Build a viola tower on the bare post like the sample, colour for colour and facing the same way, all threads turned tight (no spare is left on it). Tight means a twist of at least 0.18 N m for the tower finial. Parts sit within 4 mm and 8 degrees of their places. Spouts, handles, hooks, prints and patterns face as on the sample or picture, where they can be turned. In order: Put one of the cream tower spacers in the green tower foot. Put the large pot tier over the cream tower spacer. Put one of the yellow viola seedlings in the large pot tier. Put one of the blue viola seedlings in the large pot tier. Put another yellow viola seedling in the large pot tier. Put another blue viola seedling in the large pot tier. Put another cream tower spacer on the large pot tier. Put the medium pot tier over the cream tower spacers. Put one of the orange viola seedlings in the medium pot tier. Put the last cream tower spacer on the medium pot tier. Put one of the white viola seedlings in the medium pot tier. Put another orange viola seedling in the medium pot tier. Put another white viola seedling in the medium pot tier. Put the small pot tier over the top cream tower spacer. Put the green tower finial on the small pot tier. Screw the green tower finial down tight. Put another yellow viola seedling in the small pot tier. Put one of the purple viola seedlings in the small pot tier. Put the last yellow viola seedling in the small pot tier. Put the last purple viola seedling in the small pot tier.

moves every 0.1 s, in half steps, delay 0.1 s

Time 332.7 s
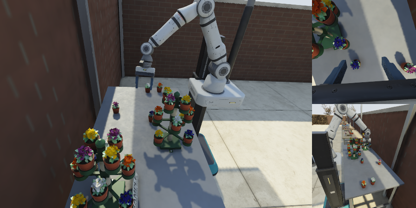C534 R486623474496595471401500516078e560510504

R416572545518528498500
R416572545517526496500
R417572546515526495500
R417570549514524494500
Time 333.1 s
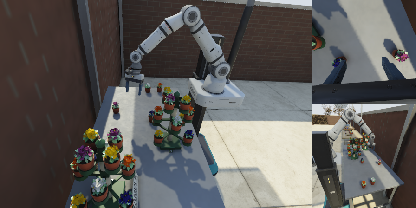C534 R469637483494598483406500534078e544522503

R417568549514522494500
R417568549513520495500
R419566550511518497500
R424562550510516495500
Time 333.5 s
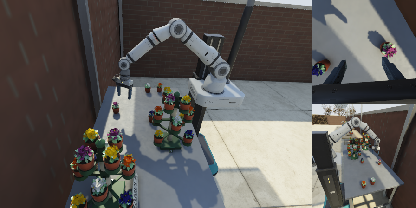C534 R450653494497600494413500550078e526544505

R433554544508512497500
R445544536506510497500
R460532526504508498500
R477518514
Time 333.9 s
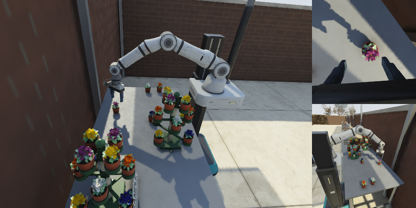C534 R438662501499600499417500556078e519558507

hold
hold
hold
hold
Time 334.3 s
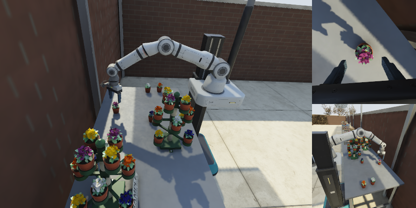C534 R435665503500600500418500558078e517563507

hold
R500516500
R500534500
R500552500
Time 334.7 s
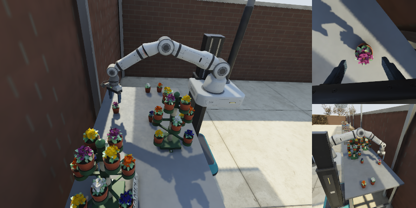C534 R435667503500600500418500558078e517563507

R500556500
R500560500
R500558500
R500548500
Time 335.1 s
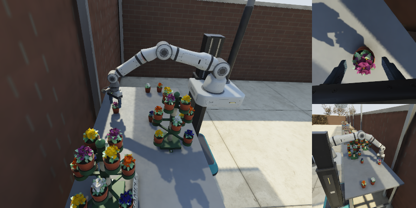C534 R435678503500600500418500558078e515571507

R500534500500500500473
R500522500
R500512500
hold
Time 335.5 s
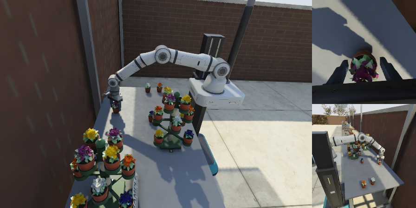C534 R435685503500600500418500558061e514577507

hold
hold
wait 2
R500480500
R501458499
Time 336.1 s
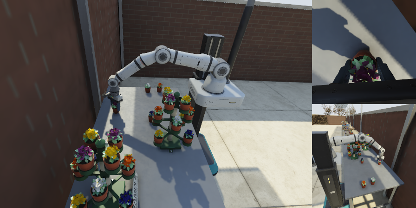C534 R435684503500600500418500558053e514576507

R507438495
R518432492
R536426484
R556422478
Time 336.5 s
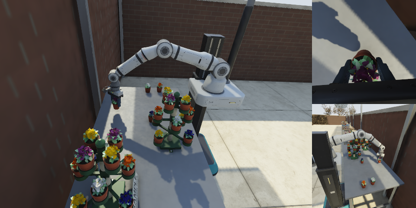C534 R439671502500600500418500558053e517563506

R571420470
R578420468
R583424465500500500500
R586426465
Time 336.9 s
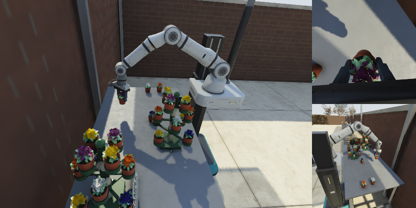C534 R451657496499600500418499558053e525547504

R589428465
R589430465
R590432463
R592434462
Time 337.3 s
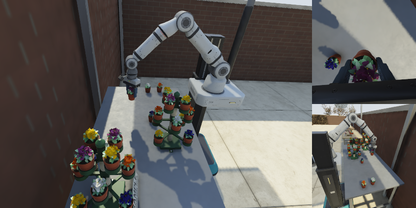C534 R469643490499600500418499558053e539528501

R592436462
R593438463
R595440462
R596442460
